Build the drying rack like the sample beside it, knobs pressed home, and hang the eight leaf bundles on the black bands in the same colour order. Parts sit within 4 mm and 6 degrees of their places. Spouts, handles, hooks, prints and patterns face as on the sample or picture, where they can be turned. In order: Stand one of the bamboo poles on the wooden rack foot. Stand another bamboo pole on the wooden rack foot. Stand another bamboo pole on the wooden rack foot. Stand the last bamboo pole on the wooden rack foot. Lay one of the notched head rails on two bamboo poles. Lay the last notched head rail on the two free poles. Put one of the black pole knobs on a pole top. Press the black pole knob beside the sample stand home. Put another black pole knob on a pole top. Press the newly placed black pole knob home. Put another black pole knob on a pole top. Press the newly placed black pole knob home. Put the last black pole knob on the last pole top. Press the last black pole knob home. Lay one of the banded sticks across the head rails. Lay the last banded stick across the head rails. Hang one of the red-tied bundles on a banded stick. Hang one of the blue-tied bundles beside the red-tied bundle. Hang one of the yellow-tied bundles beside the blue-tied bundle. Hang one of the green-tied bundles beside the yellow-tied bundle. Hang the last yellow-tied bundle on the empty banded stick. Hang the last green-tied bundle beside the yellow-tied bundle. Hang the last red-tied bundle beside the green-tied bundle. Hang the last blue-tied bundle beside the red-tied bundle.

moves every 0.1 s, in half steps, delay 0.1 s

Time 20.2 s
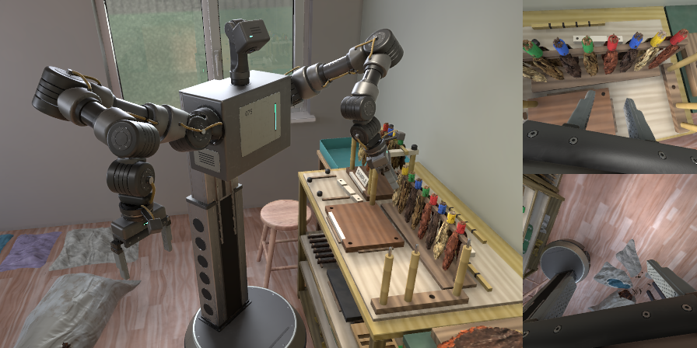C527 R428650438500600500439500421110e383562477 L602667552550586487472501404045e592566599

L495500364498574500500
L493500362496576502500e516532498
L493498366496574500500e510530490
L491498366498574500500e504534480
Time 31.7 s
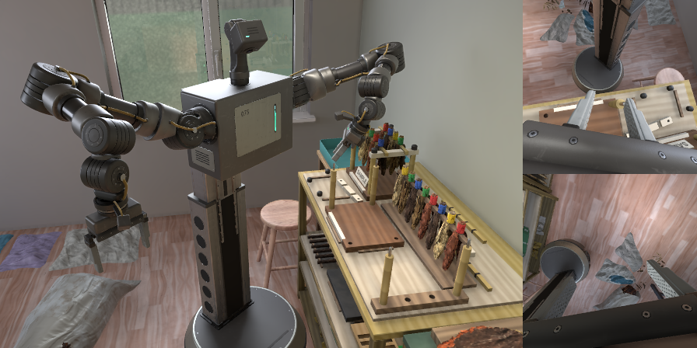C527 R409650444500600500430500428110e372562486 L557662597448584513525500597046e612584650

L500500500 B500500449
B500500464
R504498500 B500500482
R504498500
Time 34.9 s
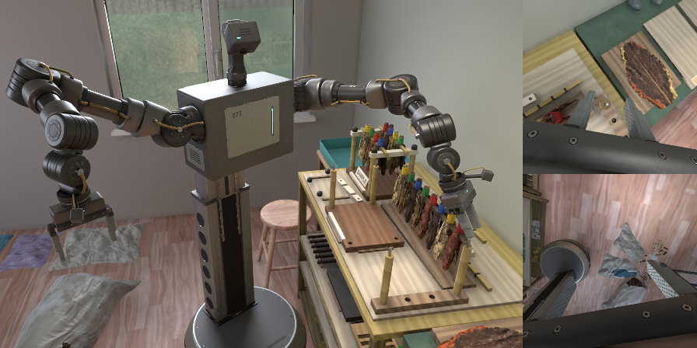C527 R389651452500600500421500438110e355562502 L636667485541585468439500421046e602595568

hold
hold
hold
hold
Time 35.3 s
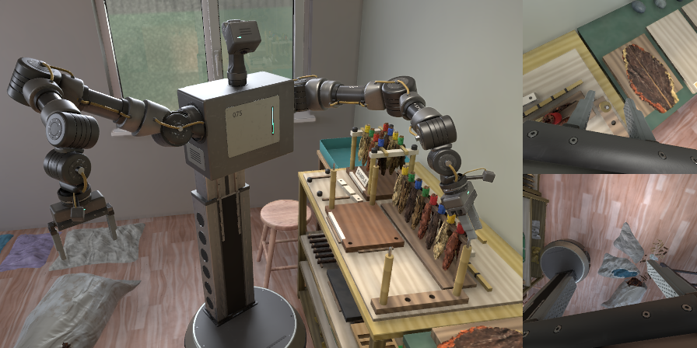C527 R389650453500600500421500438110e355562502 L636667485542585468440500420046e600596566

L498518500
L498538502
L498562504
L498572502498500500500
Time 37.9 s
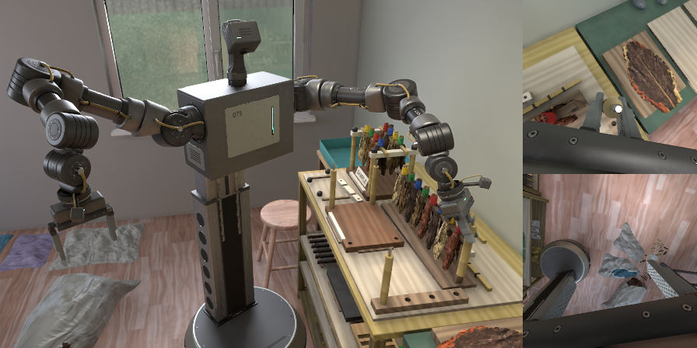C527 R389650453500600500421500438110e355562502 L635669485542585468440500420020e601598566

L484394544502510500500
L477418568500514500500
L469448588500518500500
L463474606500522502500e549470618
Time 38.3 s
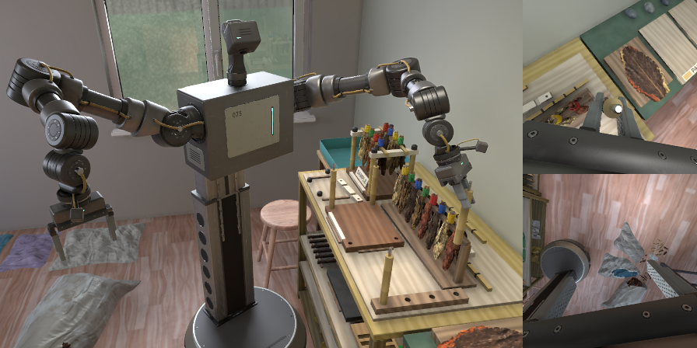C527 R389650453500600500421500438110e355562502 L631649495540584464433500425020e605584577

L457494616502526502500
L455502620502528502500
L453506620502528502500
L453514620500526502500
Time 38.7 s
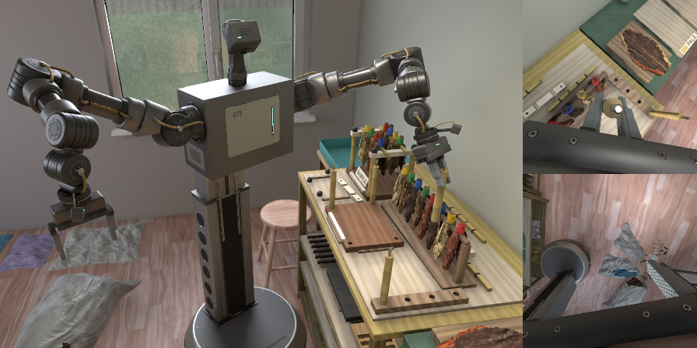C527 R389650453500600500421500438110e355562502 L623647519533585458421500439020e615580603

L455526618500526502500
L457546612502526502500
L461566602502522502500e509548606
L469588578502518502500e505554578
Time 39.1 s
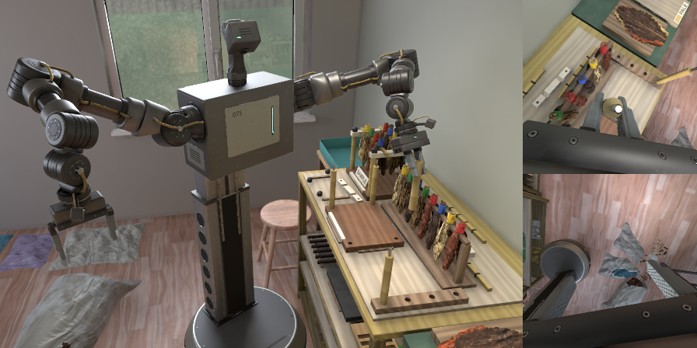C527 R389650453500600500421500438110e355562502 L613653543524585453411500454020e619587628

L478596552500512500500
L486584526500506500500
L494560510
L498532502
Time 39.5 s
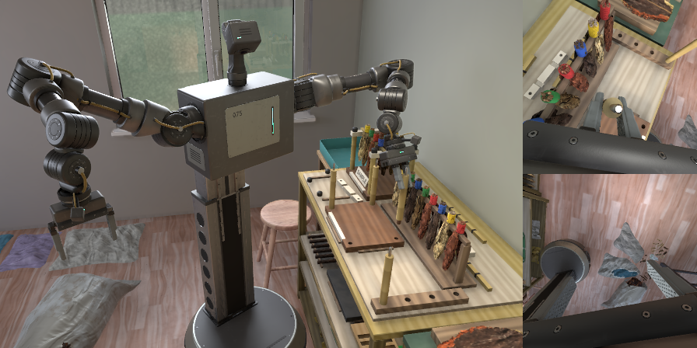C527 R389650453500600500421500438110e355562502 L609671552521585451408500461020e620598640

hold
hold
L500498502
hold
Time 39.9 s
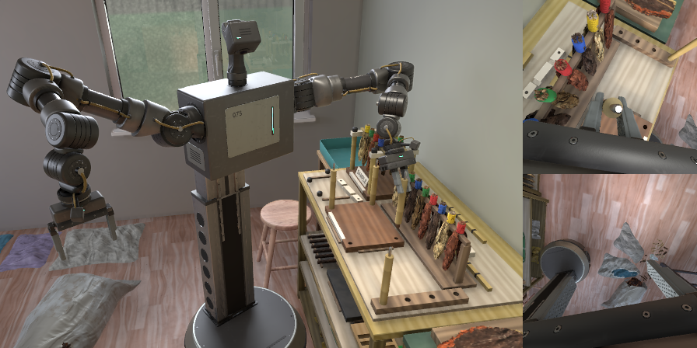C527 R389650453500600500421500438110e355562502 L609673553521585451408500461020e620600640

L500512500
L502532502
L502548504
L502552504500502500500
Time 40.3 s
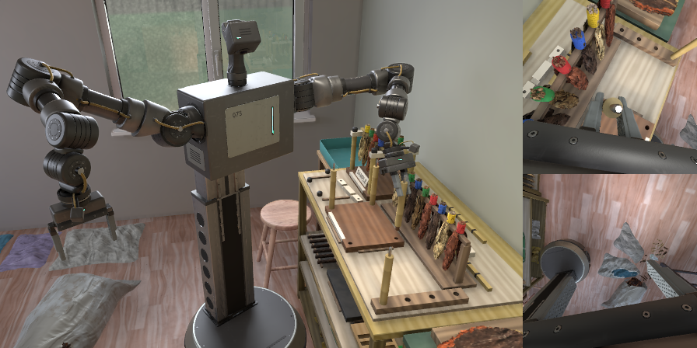C527 R389650453500600500421500438110e355562502 L609678553521585451408500461020e620602640

L500546504
L500536502
L500522500
hold
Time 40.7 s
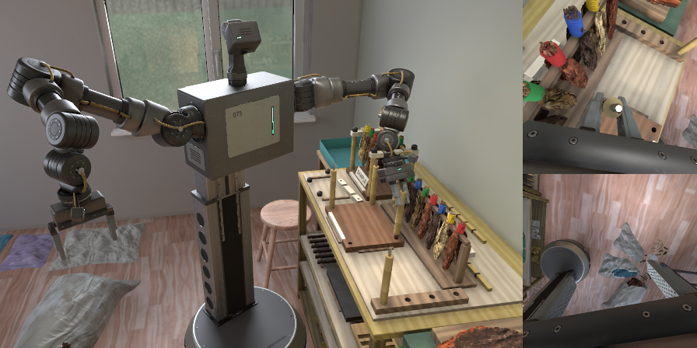C527 R389650453500600500421500438110e355562502 L610685553520585451408500461020e621607641

hold
hold
hold
L500500502
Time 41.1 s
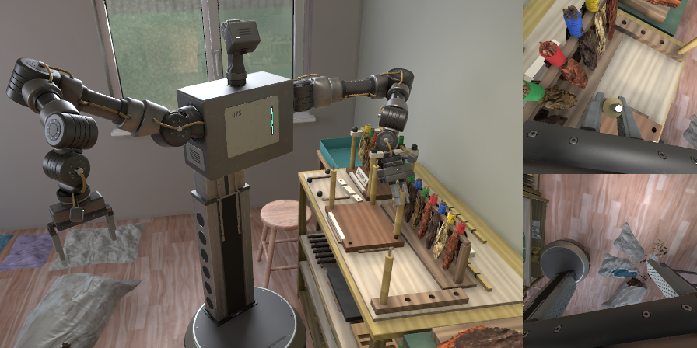C527 R388650453500600500421500438110e355562502 L609685553521585451408500461020e621608641

L500486502
L502472500e500478498
L500466500e500474496
L498478500
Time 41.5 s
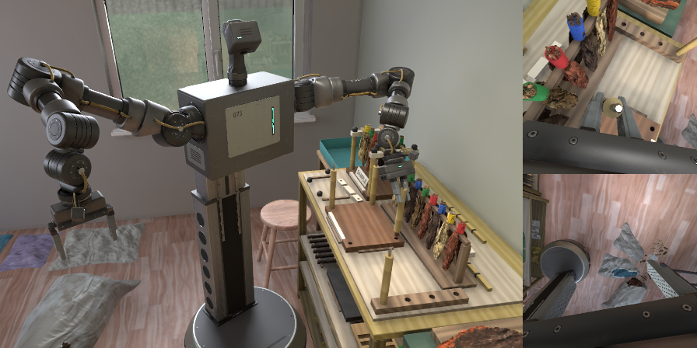C527 R389650453500600500421500438110e355562502 L610682553520585451408500461020e621606641

L498492500
hold
hold
hold
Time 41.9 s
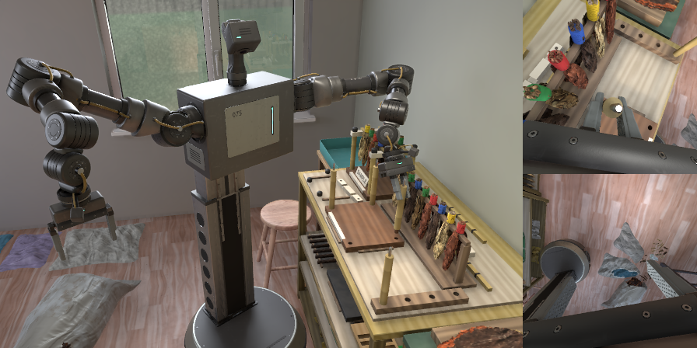C527 R389650453500600500421500438110e355562502 L609680553520585451408500461020e621604641

L500510500
L500520500498498500500
L502524500
L502524500
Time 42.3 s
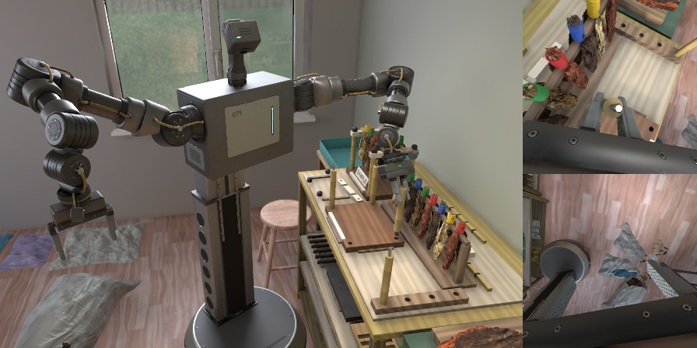C527 R389650453500600500421500438110e355562502 L610683553521585451408500461020e621605641

L500522500
L500518500
L500510500
L500506502
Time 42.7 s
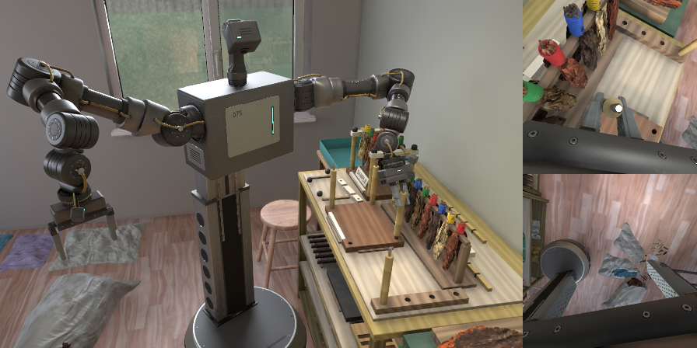C527 R389650453500600500421500438110e355562502 L610687553521584450408499461020e621608641

hold
L500504502502500500500
hold
hold
L500520502
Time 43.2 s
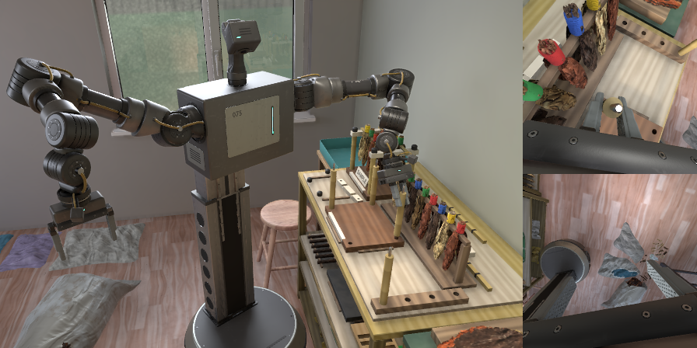C527 R389650453500600500421500438110e355562502 L610687553521584450408500461020e621608641

L500534502
L502542502
L502544502
L502534502
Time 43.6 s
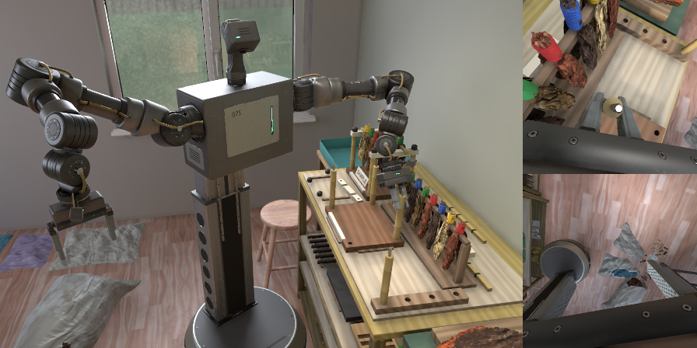C527 R388650453500600500421500438110e355562502 L609690553522584450408500461020e621610641

hold
hold
hold
hold
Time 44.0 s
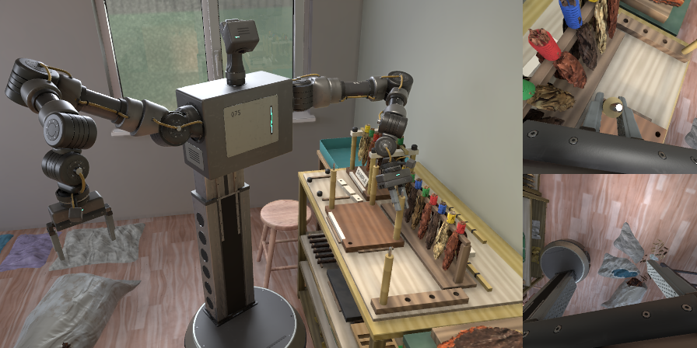C527 R388651453500600500421500438110e355562502 L609691553522583449408500460020e621611641

L502518502
L502506502
L502502502
L500502504504500502525
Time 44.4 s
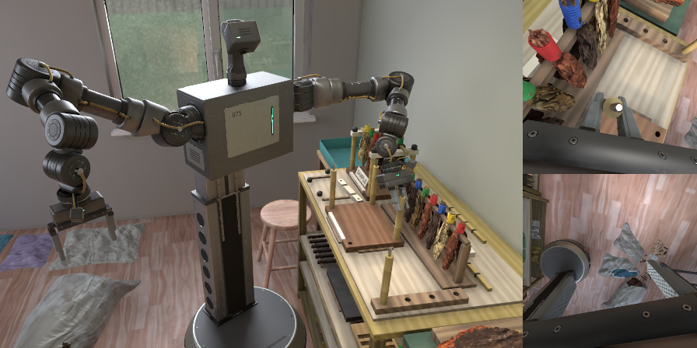C527 R389650453500600500421500438110e355562502 L610691553521584450408500461020e621611641

L498502504502500500500
hold
hold
hold
